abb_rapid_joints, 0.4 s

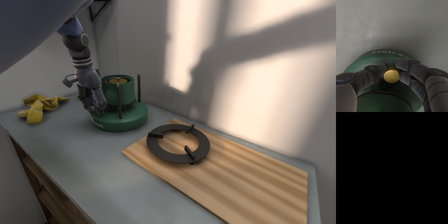R joints 125 -4 -110 104 -62 21 110, 622 242 922, 13 0 -99, 2 100 0, 20, tips 0 -23 176, 15 15 176, -15 25 179. Torso joints 531. Camera 266 -331 1239, 75 48 -45, 56 -82 6
MoveAbsJ [124.6,-4.2,-109.9,104.2,-62.3,20.6,109.9], vmax, fine, tool0;
g_MoveTo 20.1;
Set_thumb [0.0,-22.7,176.3];
Set_index [15.2,15.3,176.1];
Set_middle [-15.2,24.6,178.6];
Set_torso [530.5];

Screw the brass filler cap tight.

MoveAbsJ [122.6,-6.5,-107.9,100.4,-68.9,22.3,135.3], vmax, fine, tool0;
g_MoveTo 3.8;
Set_thumb [0.0,-20.8,175.9];
Set_index [15.2,14.1,176.3];
Set_middle [-15.2,22.0,178.2];
